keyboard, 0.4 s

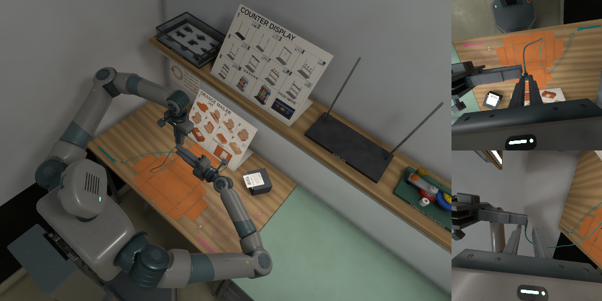R -88 1115 760, -77 1 63, 0 100 -1, 30. L -88 1100 793, 0 100 0, -77 0 63, 11. Base. Camera 2308, 9 82 57, 99 -11 0

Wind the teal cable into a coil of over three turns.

R> d1 s1 L> a1 f1 w1 x11
